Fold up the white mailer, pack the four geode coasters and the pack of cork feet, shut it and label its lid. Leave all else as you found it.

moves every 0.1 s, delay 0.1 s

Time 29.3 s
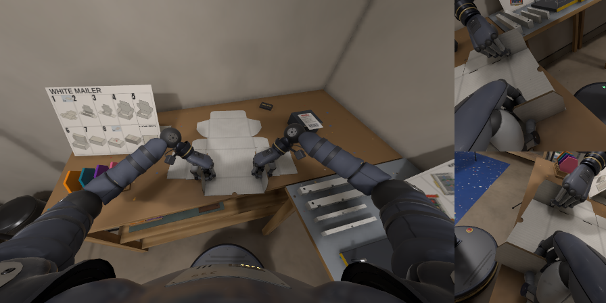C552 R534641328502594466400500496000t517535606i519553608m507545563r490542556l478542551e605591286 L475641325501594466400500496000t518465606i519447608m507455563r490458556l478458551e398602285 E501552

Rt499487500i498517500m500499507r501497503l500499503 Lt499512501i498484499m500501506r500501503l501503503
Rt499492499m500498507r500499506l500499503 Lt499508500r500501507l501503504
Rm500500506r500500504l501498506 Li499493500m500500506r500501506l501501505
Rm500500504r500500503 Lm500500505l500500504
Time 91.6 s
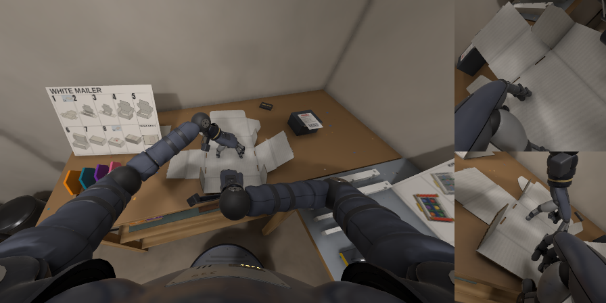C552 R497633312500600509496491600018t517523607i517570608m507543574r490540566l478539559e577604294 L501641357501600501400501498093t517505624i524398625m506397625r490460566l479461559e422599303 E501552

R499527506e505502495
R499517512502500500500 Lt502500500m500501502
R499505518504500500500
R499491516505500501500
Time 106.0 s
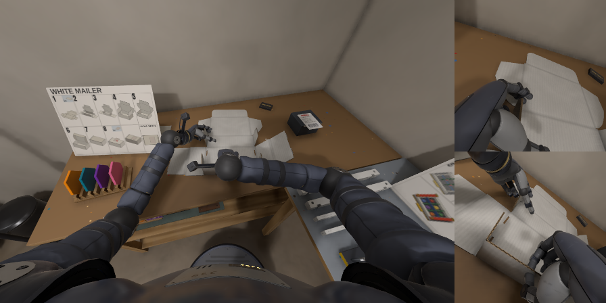C551 R494631334499600506500494600000t517534607i520548605m507545563r490543556l478541551e575598300 L479633383584552516531479407082t515502624i524405625m506405626r490460566l478461559e419619278 E501552

L502491485501493492500
L502484489501490487500
L502482488501491485500
L500482485500493484500m499504500
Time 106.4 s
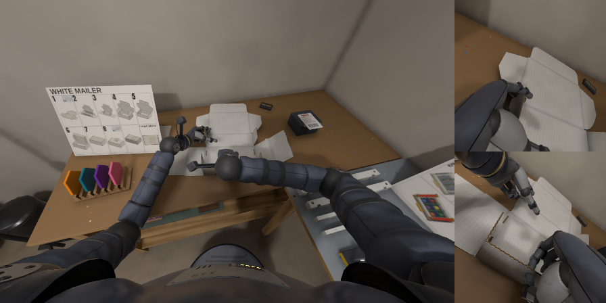C552 R494631334499600505500495600000t517534607i520548605m507545563r490543556l478541551e575598300 L480628378588540526537476410085t515502624i524404625m507400625r490460566l478461559e421623271 E501552

L498484482499496484500m499506500
L497486481499499484500m498509500
L496490479498503487500m498511501
L496493477498507491500m497511501
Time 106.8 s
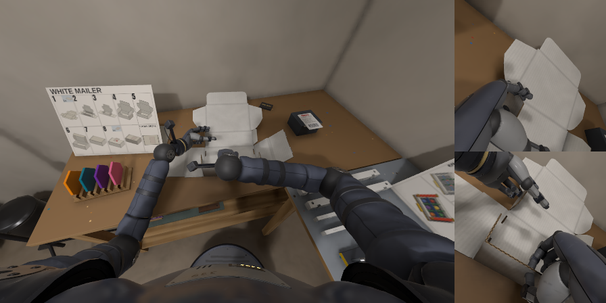C552 R494631334499600505500495600000t517534607i520548605m507545563r490543556l478541551e575598300 L479619371594520529534469412085t515502624i524405625m508399624r490460566l478461559e422627262 E501552

L496497477499509497500m497511501
L497501478499510502500m496510501
L497506478501511504500e472491492
L497509478504512504500m496507500e472491490
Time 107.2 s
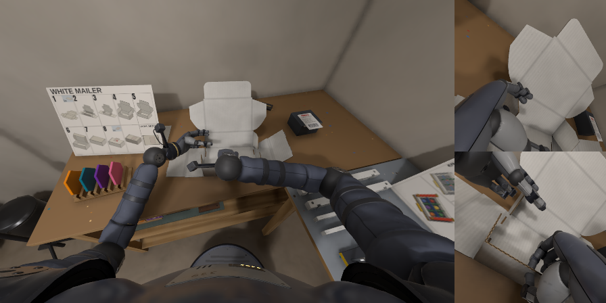C551 R494631334499600505500495600000t517534607i520548605m507545563r490543556l478541551e575598300 L477616361597518517522469407081t515502624i524405625m508406625r490460566l478461559e414625258 E501552

L497512479505512503500m496505500e478493488
L497514481506511503500m496502500
L499517486512511509500
L500518492518511514500m496499500
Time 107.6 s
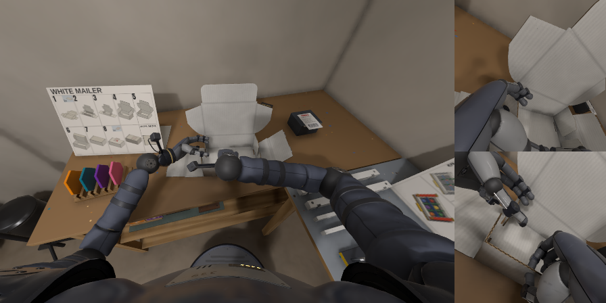C551 R494631334499600506500494600000t517534607i520548605m507545563r490543556l478541551e575598301 L476620352597523504508482402079t515502624i524405625m507411625r490460566l478461559e404622254 E501552

L501518495519509511500m496497500
L501518497515507504500m496496500
L501515499508504501500m496497500
Lt499500500m496498500
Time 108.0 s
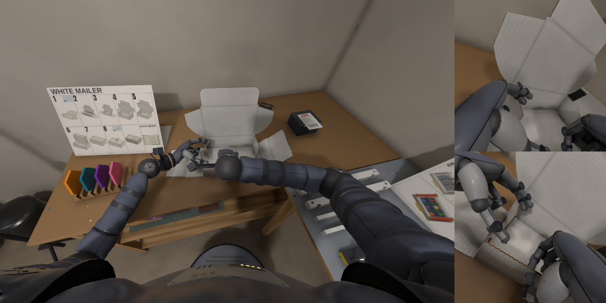C551 R494631334499600506500494600000t517534607i520548605m507545563r490543556l478541551e575598301 L476624350594534501497510401081t518502624i524405625m507407625r490460566l478461559e402621252 E501552

hold
Lt494500500m495500500
Lt494496500i500504500m497505500
L500509502t495489500i500512500m499512500
Li500512500m499513501
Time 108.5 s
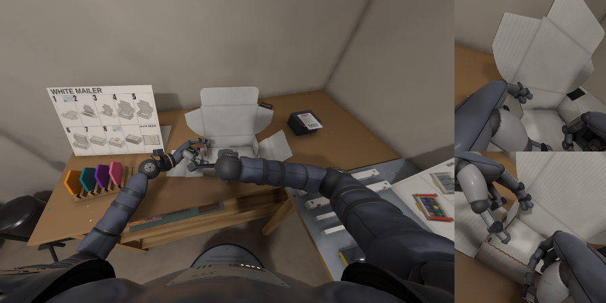C551 R494631334499600506500494600000t517534607i520548605m507545563r490543556l478541551e575598301 L476625350594534501497511401080t519501625i524406625m507405625r490460566l478461559e402622252 E501552

Lt495490500i500511500m499512501
Lt495490500i500505500m499507500
Lt495491500i500505500m499506500
Lt494501500i500501500m499502500
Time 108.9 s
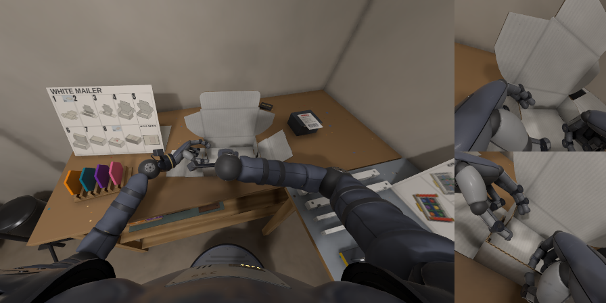C551 R494631335499600506500494600000t517534607i520548605m507545563r490543556l478541551e575598301 L476625349594534501497510401055t521489625i524420625m508418626r490460566l478461559e402622251 E501552

Lt494497499i500504499m499505499r500500498l501500499
Lm499505499r500500497l501500497
Li500503500r500500497
Lt494496500m499505500r500500497l500500497
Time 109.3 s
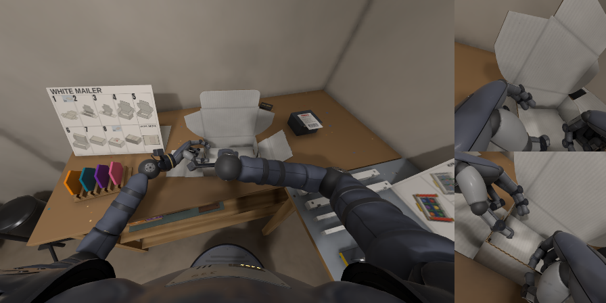C551 R494631335499600506500494600000t517534607i520548605m507545563r490543556l478541551e575598301 L476625349594534500497510401050t521487624i524424625m507421625r490460564l479461558e402621251 E501552

hold
Lt494495500m499503500r500499498l500499498
hold
Rt503515493i503487492 Lm499500500r500499498l500499499
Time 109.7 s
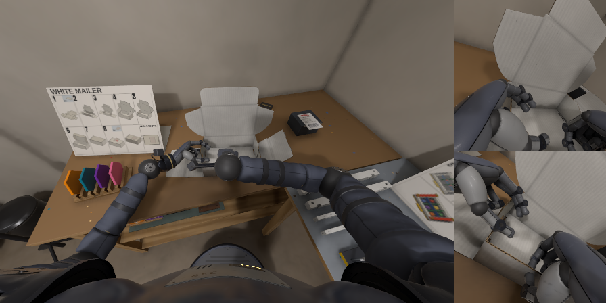C551 R494631335499600506500494600000t517534607i520548605m507545563r490543556l478541551e575598301 L476625349594534500497510401045t521485625i524425625m507424625r490460561l479460555e402621251 E501552

Rt501507497i501494497 Lt494499500i500499500r500499499
Rt500499500i500499500 Lm499500500r500500501l500500501
Rt500498500i500501501 Lm499500500
Rt500496500i500502500 Lt494501500i500499500r500500502l501501502
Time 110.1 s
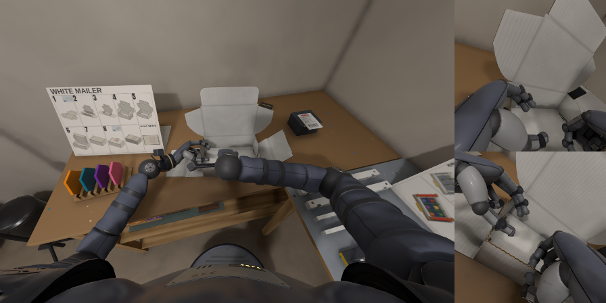C551 R494632334499600505500495600000t517534606i520549606m507545563r490543556l478541551e575598300 L476625349594534500497510401044t521483625i524425625m507424625r490459560l478460554e402621251 E501552

R501502500500500499500t500495501i499504500 Lm499500500r500500502l501501502
Rt500491500i498515501m500500503r500499502l500499502 Lr500500502
Rt499489500i497520501m500499506r500498506l500498505 Lm499500500r500500502l500500501
Ri498516501m499498511r500499505l500499504 Ll500500501
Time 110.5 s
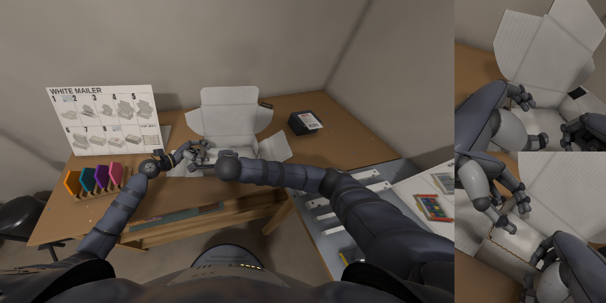C552 R495632334500600505500495600012t517525607i518559607m507545562r490542557l478541552e575598300 L477625349594535501497510401046t520484625i524424625m507423625r490459563l479461557e402621251 E501552

Rt500498500m499499509r500499502 Lt495501500l500500501
Rt501502500m499500513r500500502l501500502
R501506501m499501513 Lr500500501l500500501
Rt500501500m500502513r500500502 Li500499500
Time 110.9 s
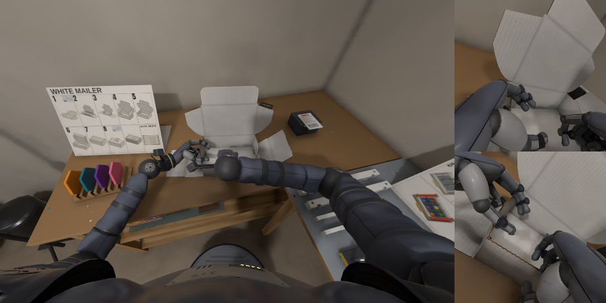C551 R494631334500600506500494600021t517521607i517571607m506543567r490541561l478540556e574598301 L476625350594535501497510401045t520483625i524424625m507423625r490459564l479461558e402621251 E501552

R501506501m500503513r500500502l500500502
R501503501r500500502
R501500502m499503512r500500502l500500502
R501498502m499504510
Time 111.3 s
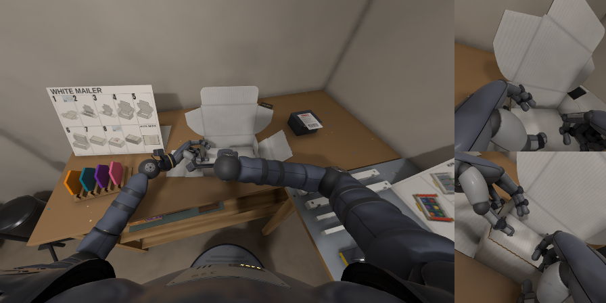C551 R494630334500600506500494600019t517522607i517571607m506542574r490541564l478540558e574598301 L476625350594535501497510401045t518483625i524423625m507423625r490459565l479461559e402621252 E501552

R503482502499498500500m500503506r500499501e504490506
R506458501500496501500m500500496r500499501e507481511
R519454501502489502500m500499492e528477505 Lt496499499i500501500
R535466501504479502500m500498493e557477490 Lm499501500r500500499l500500499
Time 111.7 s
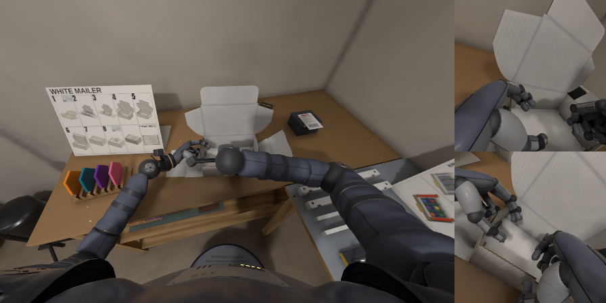C552 R496618334499600506495494600021t517522607i517571607m506545580r490540566l478540559e579591303 L477625349594535501497510401047t519485625i524423625m507423625r490459565l479461559e402621251 E501552

R546475502506473503500e577475474
R550478501506470504500m500499498 Lt496500500
R550480501506469504500 Lr500500499
R550481502506469504500
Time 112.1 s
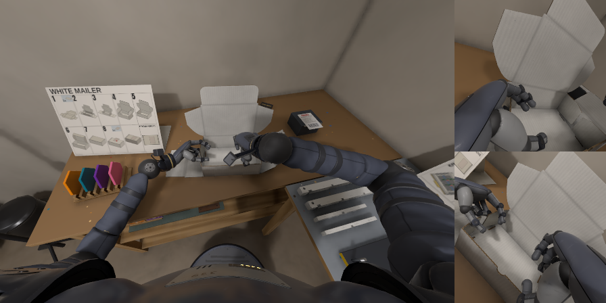C552 R515607334492599513457485589020t517522607i517571607m506543575r490540566l479540559e611579287 L476625349594535501497510401046t519484624i524424625m507423625r490459564l478461558e402621251 E501552

R547485503505472504500
R542491505504477504500e538463454 Lt496501500
R539495507504479505500
R538499509503481505500 Lr500500501
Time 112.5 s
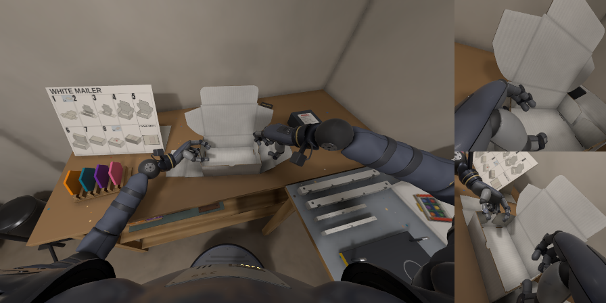C552 R534602335482597515427476565020t517522607i517571607m506543574r490540566l479540559e629564267 L476625349594535501497510401046t519484624i524424625m507423625r490459563l478461558e402621251 E501552

R538503510502482504500 Li500499500
R538505510502482504500
R542508511502480505500e500513492 Lt496501500l501500501
R549512513502476506500e495520502
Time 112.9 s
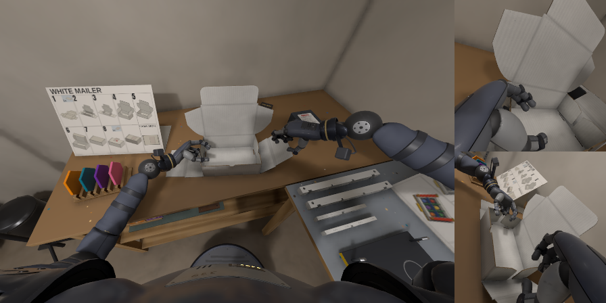C552 R549602338473595513416470545020t517522607i517571607m506543574r490540566l479540559e631562261 L476625349594535501497510401046t519484624i524423625m507423625r490459564l478461558e402621251 E501552

R553515514502474506500 Lt496499500i500501500
R554514516502474506500 Ll500500499
R548513514501476506500 Lr500500499
R527508508500485503500 Lt496500500
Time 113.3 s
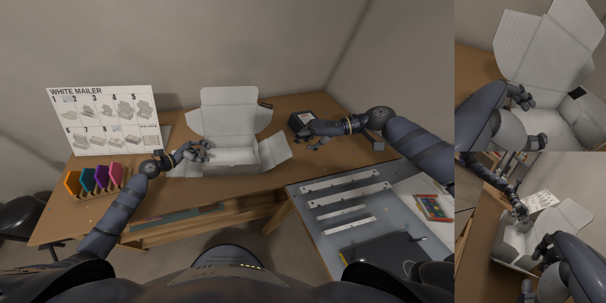C552 R573608344460591503409460508020t517522607i517571607m506543574r490540566l479540559e626573269 L476626349594535501497510401046t519484625i524424625m507423625r490459564l479461558e402621251 E501552

hold
R499500500500499499500 Lt496501500
Lr500500501
Li500499500
